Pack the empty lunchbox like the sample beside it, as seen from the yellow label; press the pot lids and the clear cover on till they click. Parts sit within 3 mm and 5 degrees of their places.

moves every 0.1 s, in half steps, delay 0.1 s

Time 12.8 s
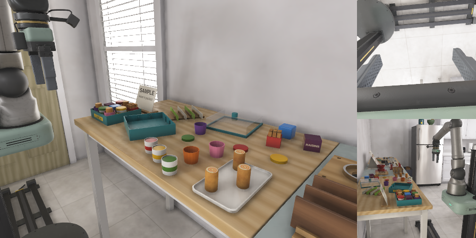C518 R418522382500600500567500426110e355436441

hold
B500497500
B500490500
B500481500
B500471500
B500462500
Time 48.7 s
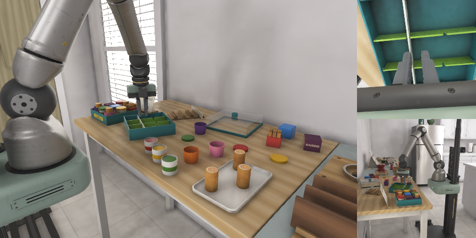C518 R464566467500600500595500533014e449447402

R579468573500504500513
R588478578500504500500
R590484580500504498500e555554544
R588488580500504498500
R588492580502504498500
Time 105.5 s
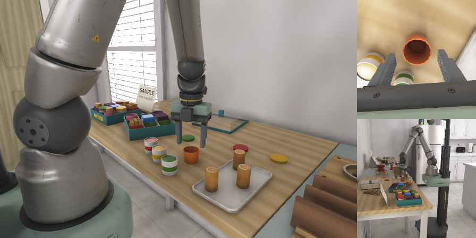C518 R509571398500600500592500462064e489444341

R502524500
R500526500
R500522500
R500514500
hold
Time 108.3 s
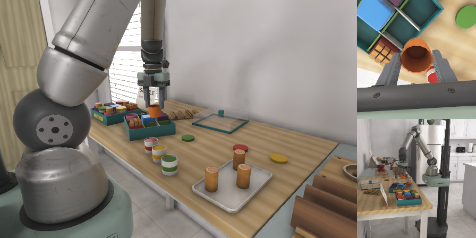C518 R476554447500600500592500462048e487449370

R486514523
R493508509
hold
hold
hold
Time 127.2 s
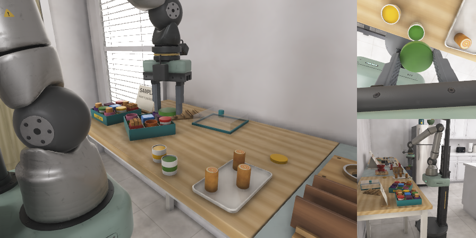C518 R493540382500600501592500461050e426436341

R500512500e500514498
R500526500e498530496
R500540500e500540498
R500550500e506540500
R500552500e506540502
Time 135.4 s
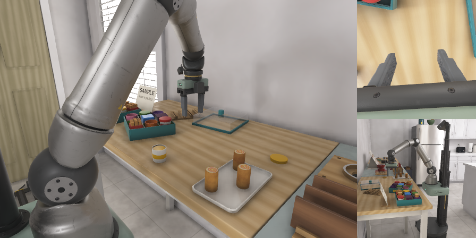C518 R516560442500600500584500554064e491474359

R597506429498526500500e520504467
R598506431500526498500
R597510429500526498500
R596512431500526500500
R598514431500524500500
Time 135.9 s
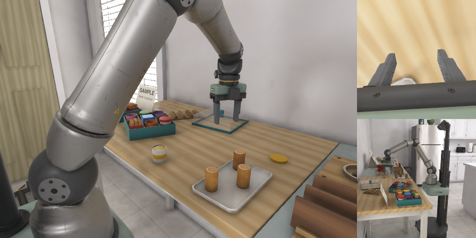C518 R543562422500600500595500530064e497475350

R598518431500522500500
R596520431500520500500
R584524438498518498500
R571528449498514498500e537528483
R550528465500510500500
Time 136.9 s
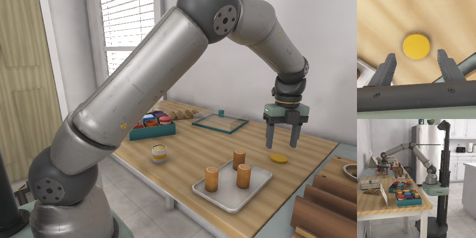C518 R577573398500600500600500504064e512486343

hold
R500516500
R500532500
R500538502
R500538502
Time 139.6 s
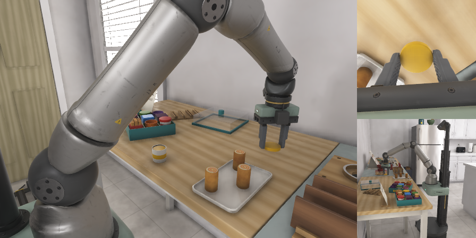C518 R568572399501600500600499504049e507482342

R390468503
R388474504
R388480502
R388482504
R386486504
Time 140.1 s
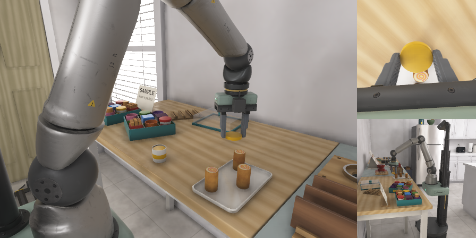C518 R537564399501600500600499504049e482467341

R386490504
R384494502
R386496504
R388500504
R392506503e391504511
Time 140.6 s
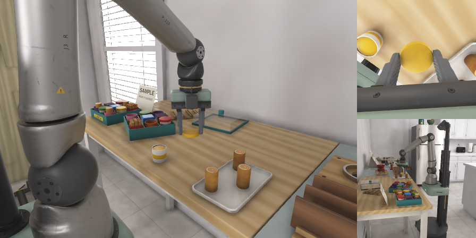C518 R506562400501600500600499504049e452460343

R406510502e408508508
R426512503e436508502
R454514501500500502500e468504500
R476516502e490502501
R490510501
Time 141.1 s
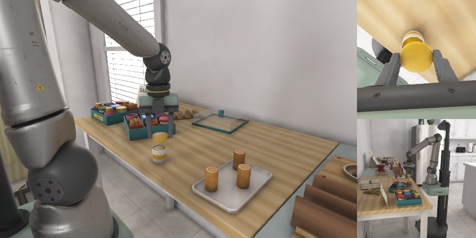C518 R485565400500600500600500504049e430462345

hold
R500500500
hold
hold
hold
R500514502
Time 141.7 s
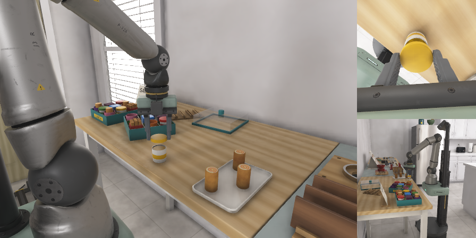C518 R484566400500600500600500504049e429462345

R498528502
R500532500
R500530500
R500524500
R500516500
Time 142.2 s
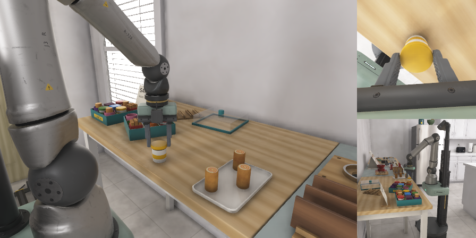C518 R484573401500600500600500504049e437461345

R500514500
R500518502
hold
hold
R500498500
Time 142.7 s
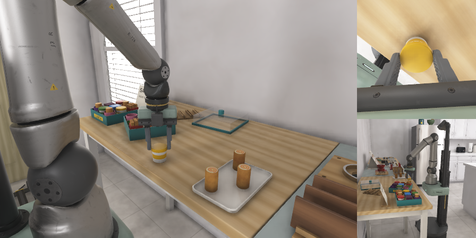C518 R484574401500600500600500504049e440460345

R498476504500502500500
R487444521500508500500
R477426544500514500500e448506504
R465432569500522500500e478504507
R458448585500526500500e517498511
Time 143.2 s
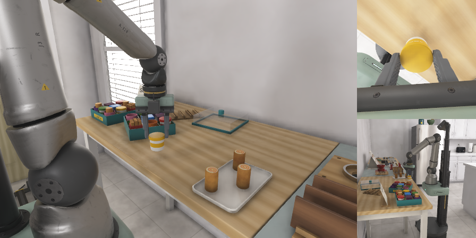C518 R482564406500600500600500498049e430462345

R463466577500522500500e539496511
R470480560500518502500e560494504
R473486552500516502500e610492491
R473486552502516500500e655500485
R472484558504518500500e655514505
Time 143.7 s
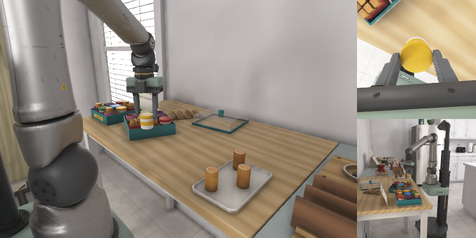C518 R472555424500600498598500478049e445461347

R466492566500520500500e625526538
R466494566500520500500e586528554
R461494575502522500500e555530568
R454494589502526500500
R454500589500524502500
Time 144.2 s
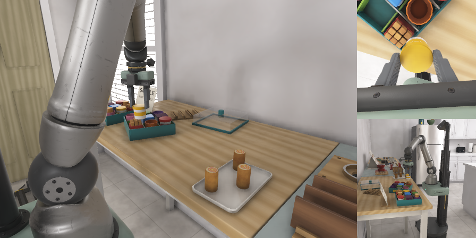C518 R463552442500600500592500460049e476467357

R459504577500518500500
R470510556502512500500
R480514533502506500500
R491510517
hold
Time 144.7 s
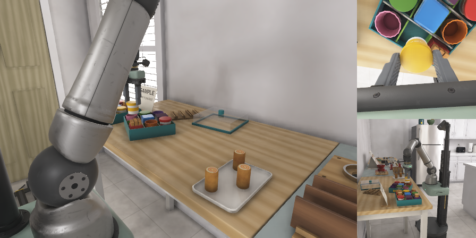C518 R453554461500600499584500446049e478475376

hold
R500500498500502500500
hold
hold
R502512500
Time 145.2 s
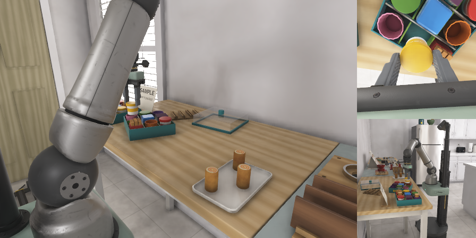C518 R453554462500600500584500446049e478475377

R502528500
R502544500498500502500e517514515
R500552500e519518519
R500546502
R498536500
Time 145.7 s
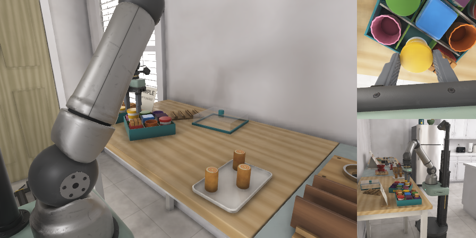C518 R453563462499600499584500446049e481478380

R500526500
R500518498
R500508500
R500502500
hold
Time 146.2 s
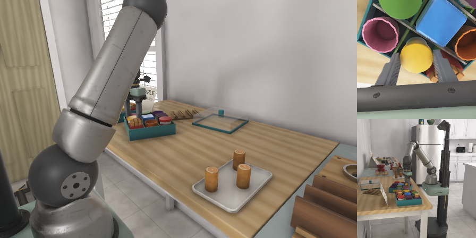C518 R453570462499600499584500446049e482479382

hold
R500500500500500500510
R500500500500500500506
hold
hold
R500492500
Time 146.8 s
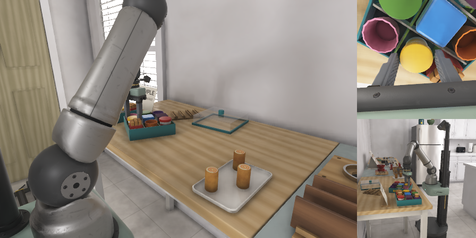C518 R453570462499600499584500446055e482479382

R500474500
R506452496
R517434487
R540440467e498472446
R566464441e505470427
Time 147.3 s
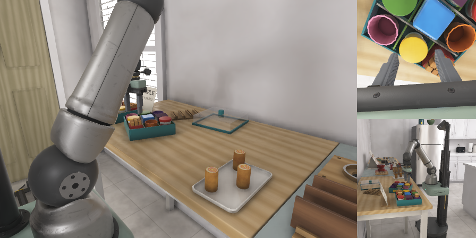C518 R455560460499600499584500446055e480476377

R583484426500500500484e500468416
R587494424
R587498424
R589500424
R589502424e480484439
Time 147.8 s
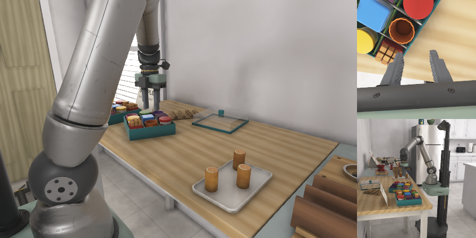C518 R477555441499600500584501446039e478467356

R589504424e482488447
R589506422e481488455
R587506424e481490463
R587508424e490496467
R587508424e500500468
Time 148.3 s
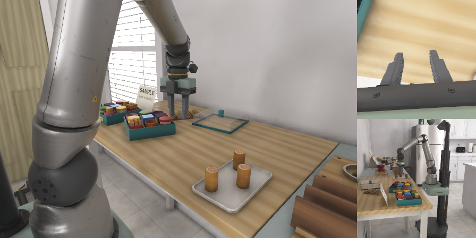C518 R502556420499600500584501446039e472464341

R589510424e510502469
R589514424e520506469
R587516424500500498500e528510468
R585518426e534512466
R578518435e536516467
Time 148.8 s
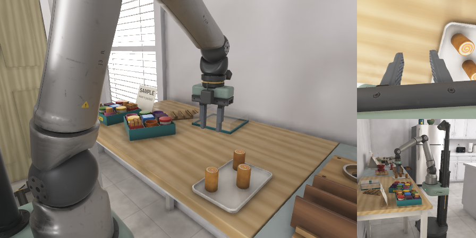C518 R526559399499600500584501446039e477465332

R564520445
R545522459
R526520476
R513514489
R504506498
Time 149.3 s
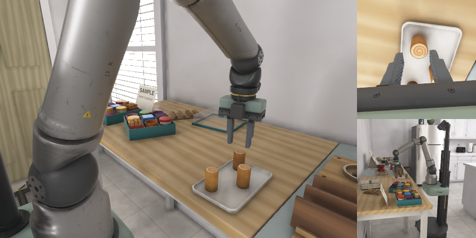C518 R542565385500600500584500446039e485469326

R500502500
hold
hold
R500512500
R500522500
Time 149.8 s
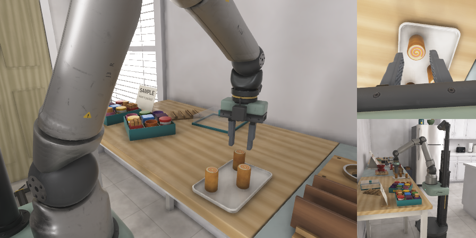C518 R542566385500600500584500446039e485469326

R500524500
R498520502
R500518502
R500516500
hold
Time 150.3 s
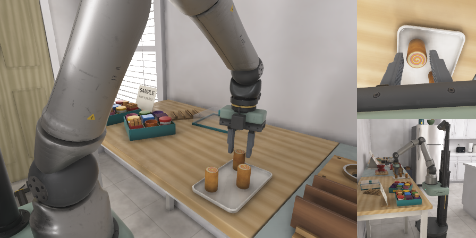C518 R542572385500600500584500446039e489471326

R500502500
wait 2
R500500500500500500497
R500500500500500500496
hold
R500500500500500500497
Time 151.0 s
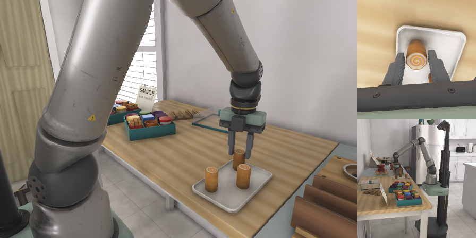C518 R542573385500600500584500446035e489471326

hold
R500500500500500500497
hold
hold
hold
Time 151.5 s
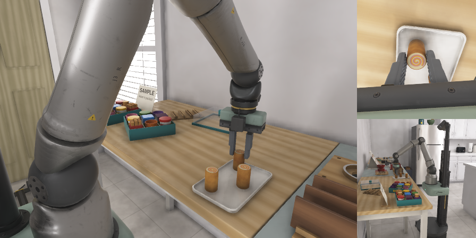C518 R542573385500600500584500446030e489471326

hold
hold
R500500500500500500497
R500500500500500500496
R500500500500500500509
R500500500500500500497
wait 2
R500500500500500500496
R500500500500500500509
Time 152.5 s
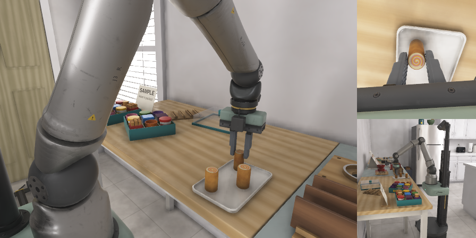C518 R542573385500600500584500446026e489471326

R500500500500500500497
R500500500500500500509
R500500500500500500509
R500488500
R498470502
R485452521
R467442550500500500509e473484518
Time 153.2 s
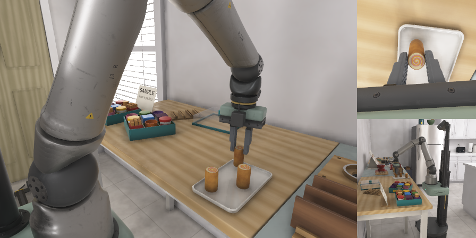C518 R542568386500600500584500446026e487470326

R451444578e480488527
R442454592500500500509e486492537
R435466601e497496540
R433472603e507502544
R433478603500500502509e515508547
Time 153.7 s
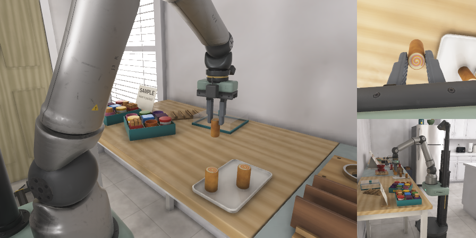C518 R526555409500600499584499446026e482467335

R431482605e521512551
R431486605e526516556
R433488605e526520564
R433490605e523524571
R431492607e519528579
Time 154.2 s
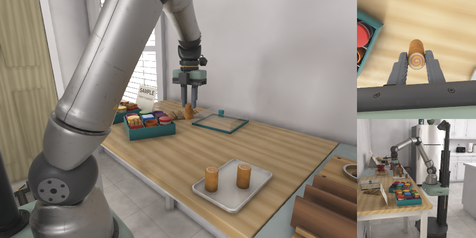C518 R507551438499600499584500446026e488471351

R431494607e514532585
R431498605e508536590
R431500605e498540594
R431502605e489544597
R436508597e482546591
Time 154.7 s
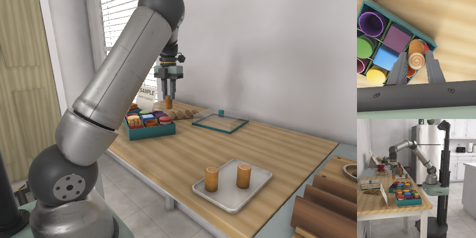C518 R488550468499600499584500446026e491481376

R446512584e479544580
R460514563e482536559
R475516538e488524535
R489514517
R496506506
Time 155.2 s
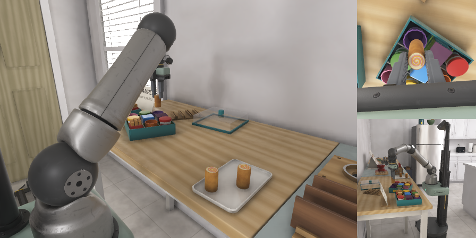C518 R476554485500600499584500446026e486492395

hold
hold
hold
R500520500
R502542500
R502556500
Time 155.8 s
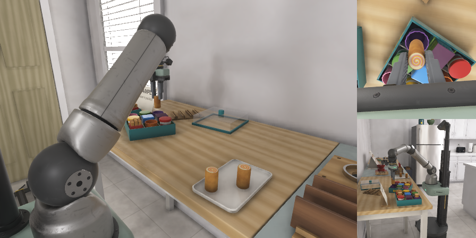C518 R476556486500600500584500446026e486492396

R500556498
R500544500502498500500
R500528500
R500514500500500500500
hold
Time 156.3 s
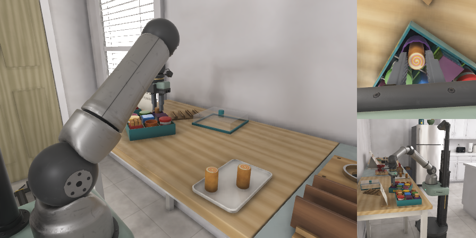C518 R476568486500600500584500446026e488495397

R500500500500500500509
hold
hold
hold
R500500500500500500514
hold
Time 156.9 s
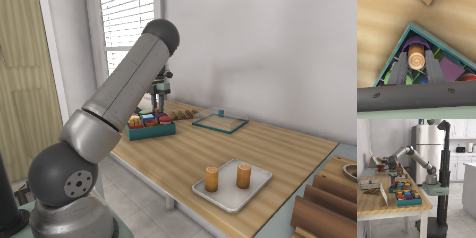C518 R476569486500600500584500446039e488495397

hold
hold
R500488500
R500470500
R505456482e502482478
R517452451e511462449
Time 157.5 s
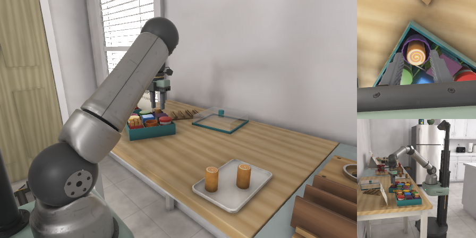C518 R476565485500600500584500446040e488494397

R530458418e513446421
R535474397e511438401
R538488385e503440394
R540492381e493442392
R540496383e479448395
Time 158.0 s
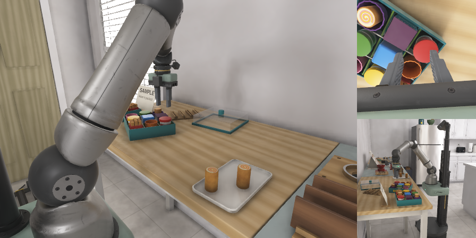C518 R485557459500600501584500446040e490479374

R542498383e465452400
R540498383e454458407
R538500387e440462416
R540502387e409462436
R540504385498500500500e364462469
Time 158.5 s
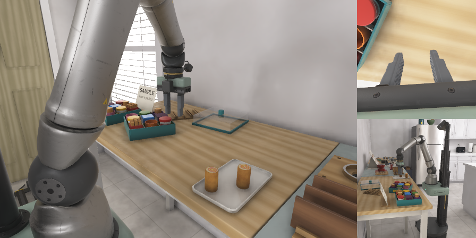C518 R497556427500600501584501446040e479466347

R540504383
R540504383
R542508381e400498529
R540508383
R540510383
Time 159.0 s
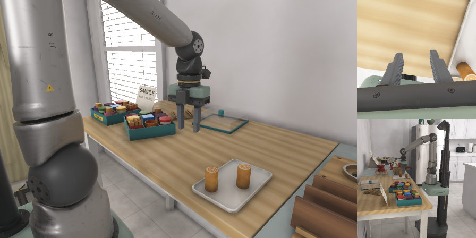C518 R508558394500600501584501446040e443461347

R540516385
R539520393
R532522408
R523522432
R515522459
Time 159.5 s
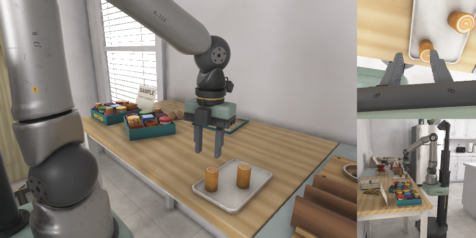C518 R518563366500600501584501446040e441460346

R509518479
hold
hold
hold
hold
